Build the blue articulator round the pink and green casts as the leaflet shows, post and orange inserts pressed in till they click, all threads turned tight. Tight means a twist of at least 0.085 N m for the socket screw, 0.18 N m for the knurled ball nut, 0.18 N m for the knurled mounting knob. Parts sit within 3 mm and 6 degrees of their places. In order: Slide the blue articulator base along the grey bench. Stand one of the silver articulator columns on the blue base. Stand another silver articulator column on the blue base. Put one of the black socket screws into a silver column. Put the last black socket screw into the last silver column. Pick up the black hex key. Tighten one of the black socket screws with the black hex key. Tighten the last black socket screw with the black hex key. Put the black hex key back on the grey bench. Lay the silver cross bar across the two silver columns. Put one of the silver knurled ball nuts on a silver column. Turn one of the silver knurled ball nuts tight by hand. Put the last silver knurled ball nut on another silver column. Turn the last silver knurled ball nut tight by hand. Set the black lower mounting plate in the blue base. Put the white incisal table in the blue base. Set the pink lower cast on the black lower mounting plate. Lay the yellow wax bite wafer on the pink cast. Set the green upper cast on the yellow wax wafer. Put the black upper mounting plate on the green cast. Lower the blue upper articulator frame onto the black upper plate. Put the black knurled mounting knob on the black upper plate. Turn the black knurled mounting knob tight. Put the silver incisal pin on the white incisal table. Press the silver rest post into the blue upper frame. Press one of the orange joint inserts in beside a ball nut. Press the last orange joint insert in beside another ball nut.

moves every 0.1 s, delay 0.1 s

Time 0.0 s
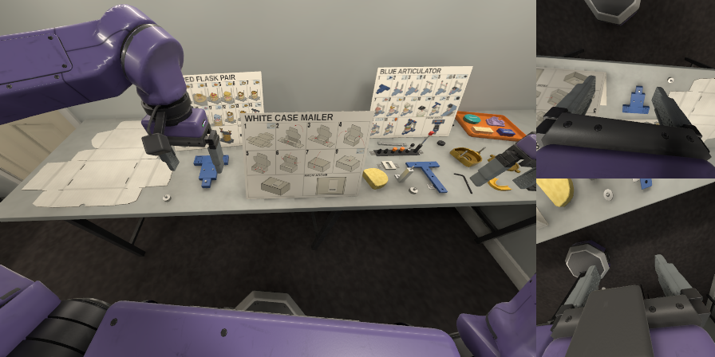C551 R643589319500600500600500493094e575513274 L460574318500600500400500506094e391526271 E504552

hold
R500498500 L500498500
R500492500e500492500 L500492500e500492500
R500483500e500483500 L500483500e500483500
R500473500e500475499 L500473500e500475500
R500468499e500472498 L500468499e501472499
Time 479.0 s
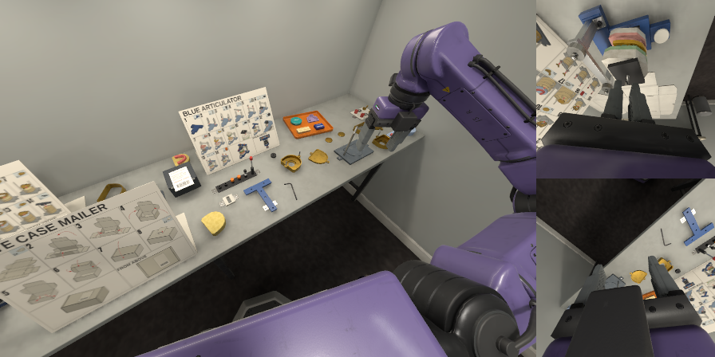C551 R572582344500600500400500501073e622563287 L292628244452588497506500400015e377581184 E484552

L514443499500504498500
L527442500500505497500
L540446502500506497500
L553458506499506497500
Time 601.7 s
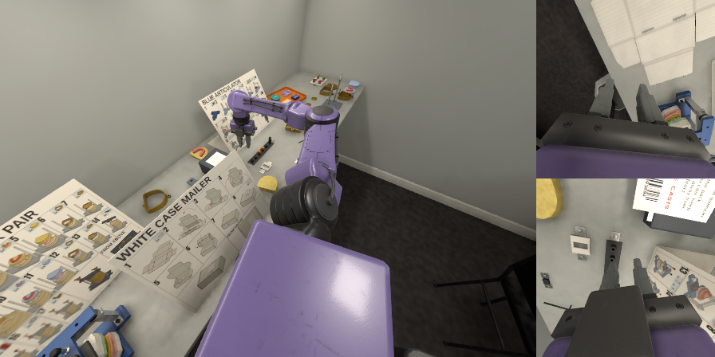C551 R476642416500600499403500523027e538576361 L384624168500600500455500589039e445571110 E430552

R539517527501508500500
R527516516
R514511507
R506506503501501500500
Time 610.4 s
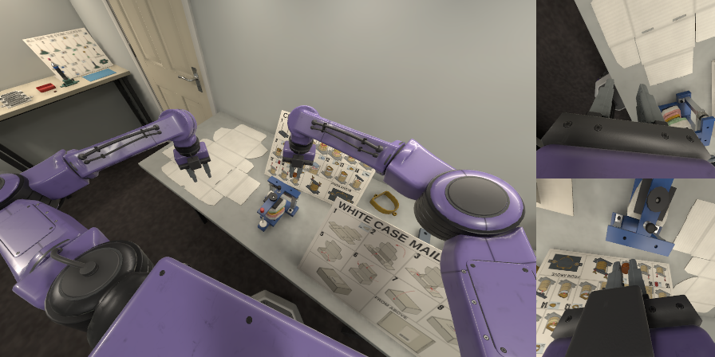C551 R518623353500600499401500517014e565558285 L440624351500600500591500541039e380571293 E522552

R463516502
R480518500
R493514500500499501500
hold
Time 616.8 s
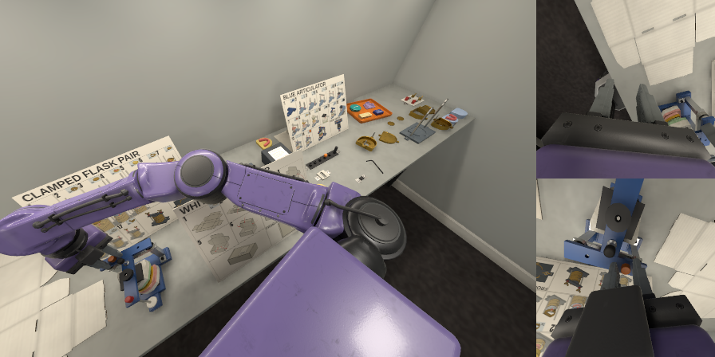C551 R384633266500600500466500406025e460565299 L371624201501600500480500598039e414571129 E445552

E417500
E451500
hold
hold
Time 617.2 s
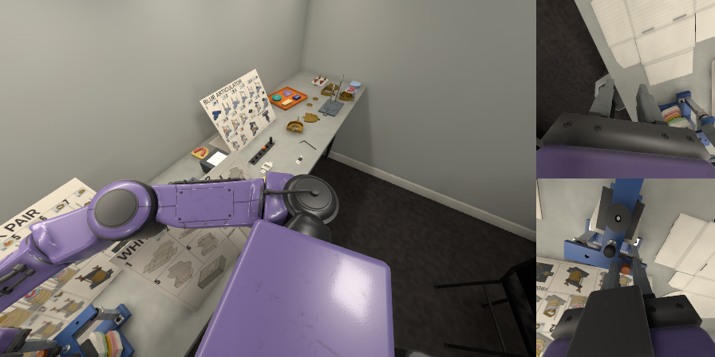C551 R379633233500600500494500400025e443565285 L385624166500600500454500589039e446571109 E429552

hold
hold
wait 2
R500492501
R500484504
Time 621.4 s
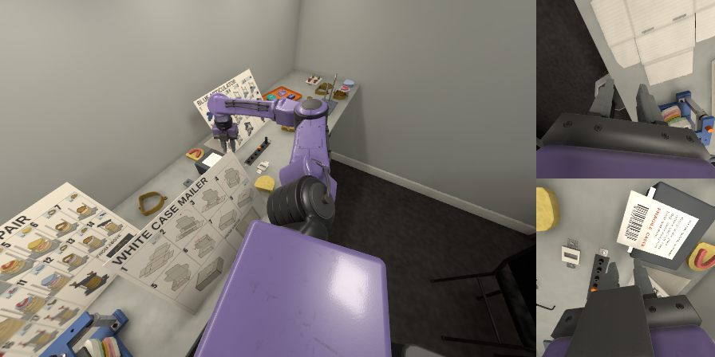C551 R459640406499600499400499506028e531573363 L385624165500600500453500588039e447571108 E429552

R548509551501513499500
R549510548501512499500
R550512544501511500500
R549513538501509500500
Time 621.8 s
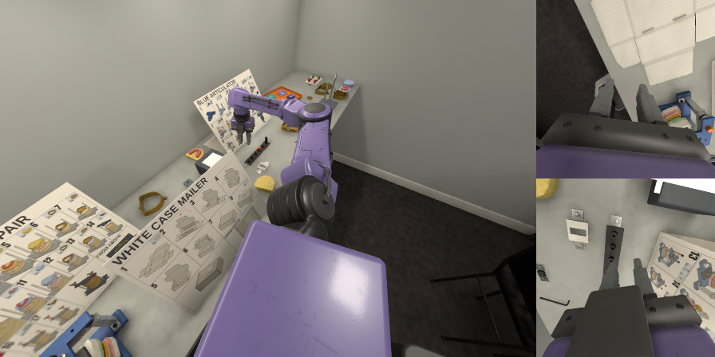C551 R476643423500600499402500521028e533575363 L385624165500600500453500588039e448571108 E429552

R540515528501507500500
R528515517501505499500
R514511508
hold
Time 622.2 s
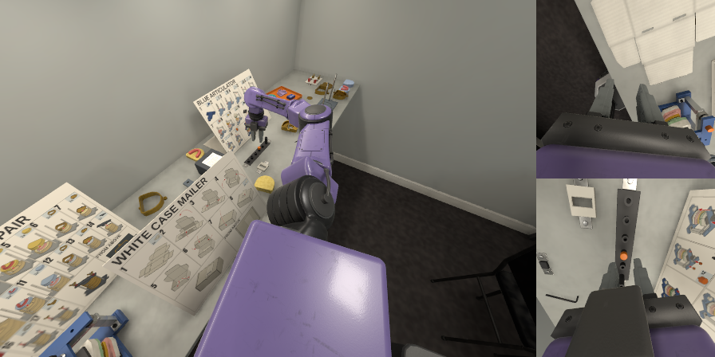C551 R487648430500600500404500527028e533576362 L385624165500600500453500588039e447571108 E429552

R501501501500500500500
R500500500
hold
hold
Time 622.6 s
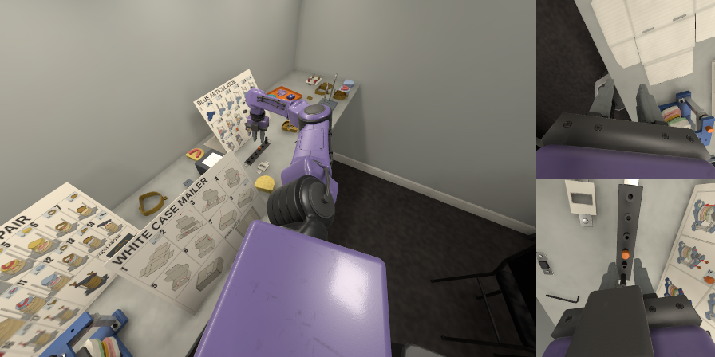C551 R487648430500600500404500528028e533576362 L385624165500600500453500588039e447571108 E429552

R500509500
R500518500
R500527500
R499528500
R500525500
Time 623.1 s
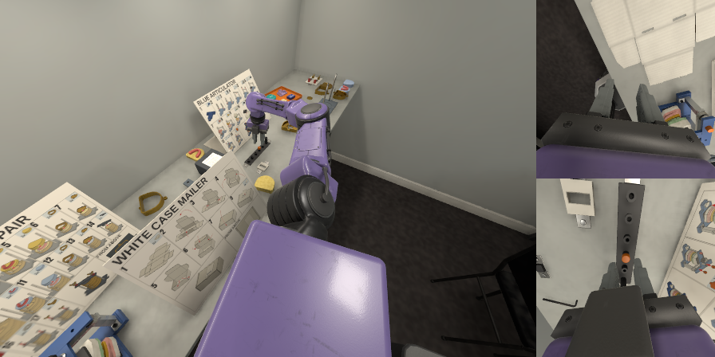C551 R487653430500600500404500527028e531575363 L385624165500600500453500588039e447571108 E429552

R500519500
R500511500
hold
R500501500
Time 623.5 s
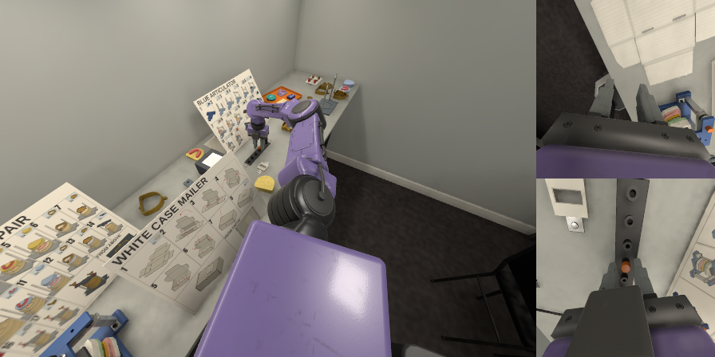C551 R487661430500600500404500528028e527573364 L385624165500600500453500588039e448571108 E429552

hold
R500500500501500500472
hold
hold
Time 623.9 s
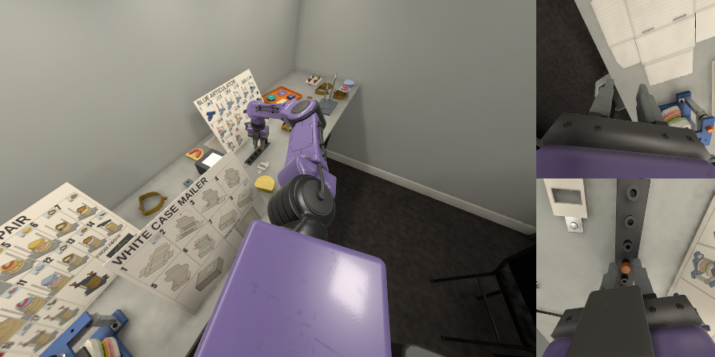C551 R487661430500600500404500528015e527573364 L385624165500600500453500588039e448571108 E429552

hold
R500500500
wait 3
E506500
E523500
E551500
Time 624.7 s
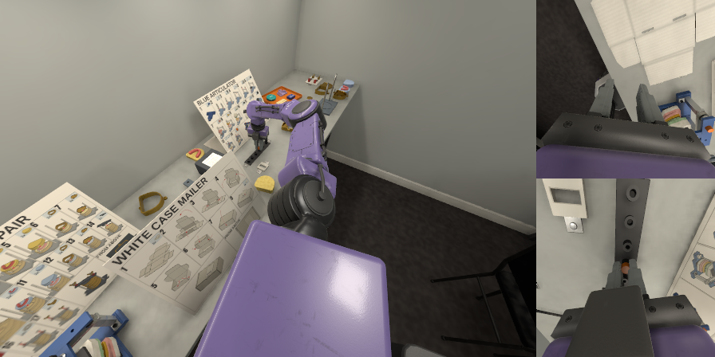C551 R489661430500600501404500528014e529574364 L385624166500600500454500589039e446571109 E429552

E583500
E615500
E640500
E660500
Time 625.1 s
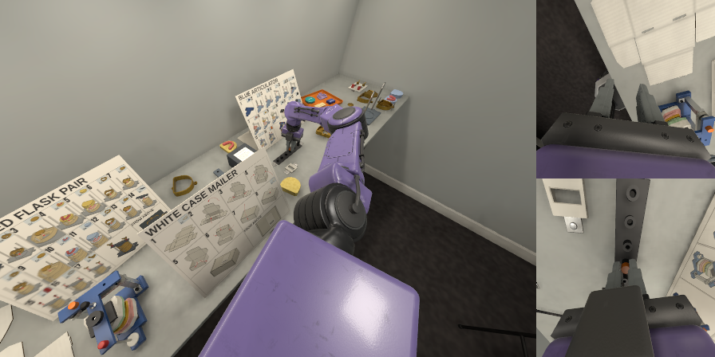C551 R554661423500600501419500558014e570574347 L370624207500600500485500599039e409571133 E448552

E670500
E673500
E666500
E652500
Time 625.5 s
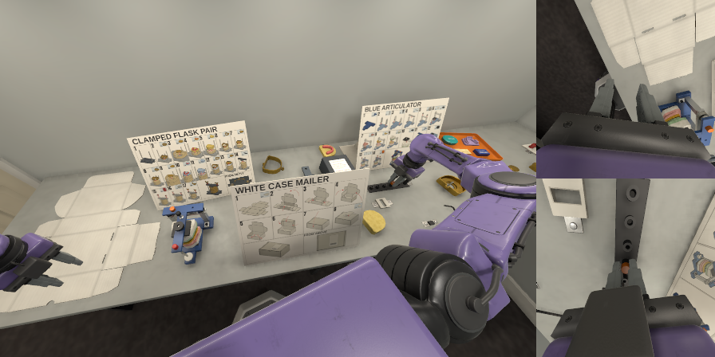C551 R652661360501600500465500594014e623574288 L378624285500600500543500590039e369571202 E482552

E629500
E600500
E566500
hold
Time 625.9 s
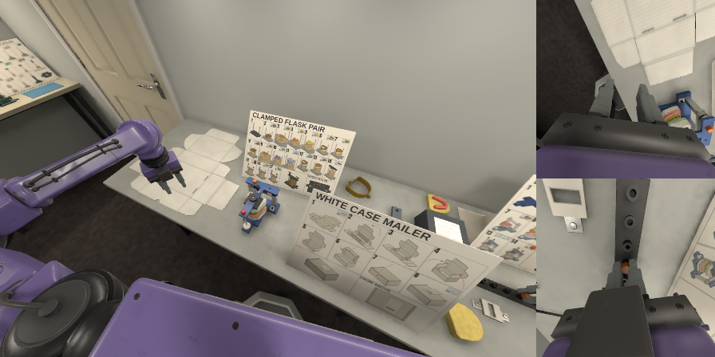C551 R698661248501600500526500597014e632574207 L431624346500600500587500549039e375571283 E518552

hold
hold
hold
hold
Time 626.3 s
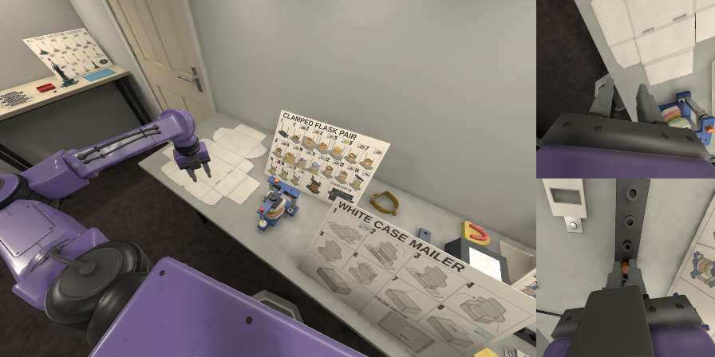C551 R699661232501600500534500594014e630574196 L441624351500600500591500541039e380571293 E523552

hold
R500498500
R500490500
R500479501500499501500
R499464504500497501500
R496453509500494501500
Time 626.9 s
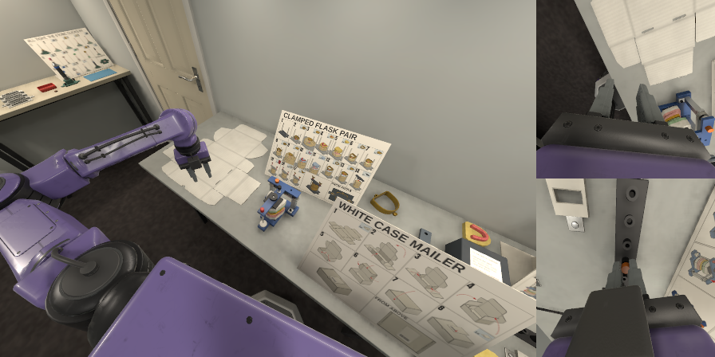C551 R699658232501600500534500594014e629574194 L441624351500600500591500541039e380571293 E523552

R491446519500492500500
R484446529500490500500
R476452540499489500500
R469460546499487500500
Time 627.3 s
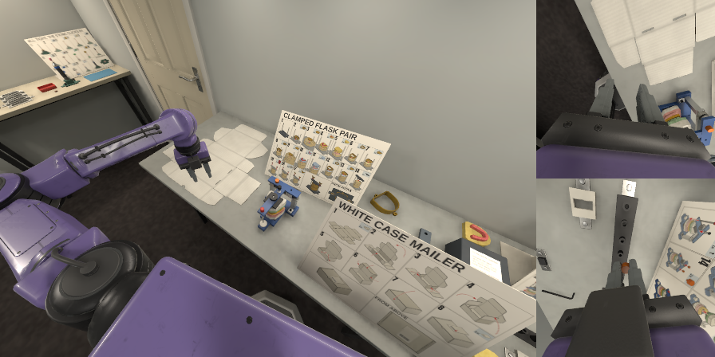C551 R695640238501600501525499597014e627576189 L441624351500600500591500541039e380571293 E523552

R462470550499486501500
R457476551500486501500
R454482551500485501500
R451485550500485501500
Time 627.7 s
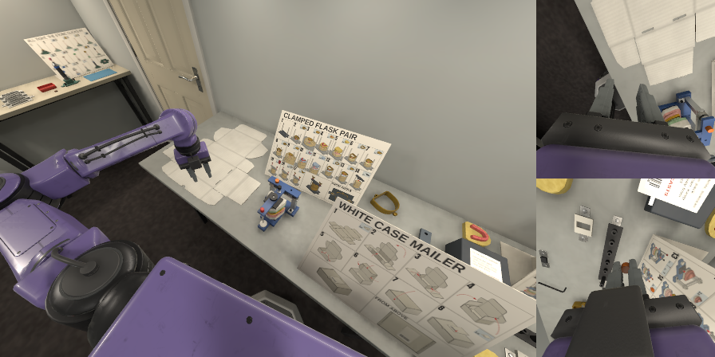C551 R683629255501600500509500600014e628573191 L441624351500600500591500541039e380571293 E523552

R449488549500483501500
R447490548500483501500
R446492547500482501500
R445494546500482501500
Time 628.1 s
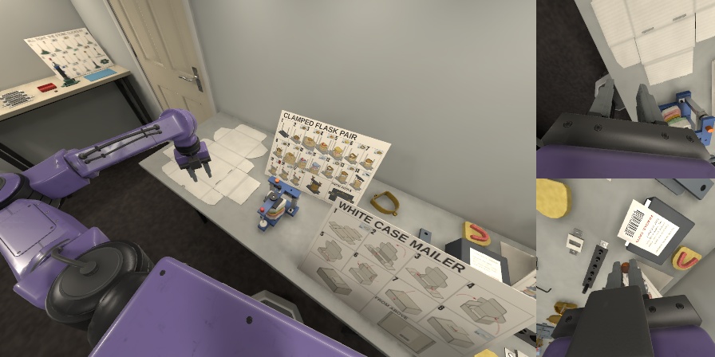C551 R666625271501600500490500600014e630569196 L441624351500600500591500541039e380571293 E523552

R444495545500482501500e504485524
R443495544501482501500
R442496543501481501500
R442497542501481501500
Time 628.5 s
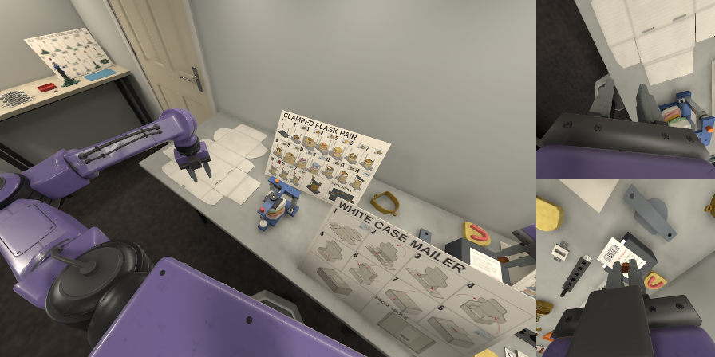C551 R648623286501600500470500595014e631563205 L441624351500600500591500541039e380571293 E523552

R441497541500480501500
R441497541500481501500
R440498540500480500500
R440498539500481500500e493485543
